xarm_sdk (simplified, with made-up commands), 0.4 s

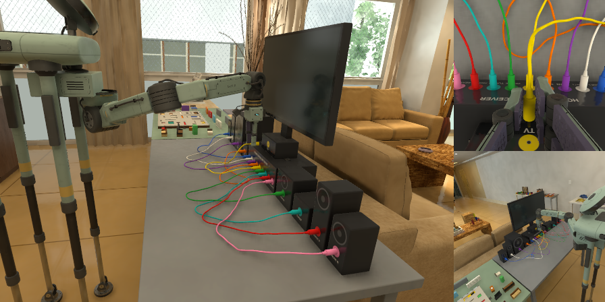R 823 -130 166, 5 0 -100, -2 100 0, 12. Base. Camera 455 -1181 487, 23 92 -32, 97 -23 4
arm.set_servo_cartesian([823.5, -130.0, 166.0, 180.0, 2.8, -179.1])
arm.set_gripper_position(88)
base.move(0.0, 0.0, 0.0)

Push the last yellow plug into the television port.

arm.set_servo_cartesian([837.8, -130.7, 161.8, 180.2, 3.2, -178.8])
arm.set_gripper_position(0)
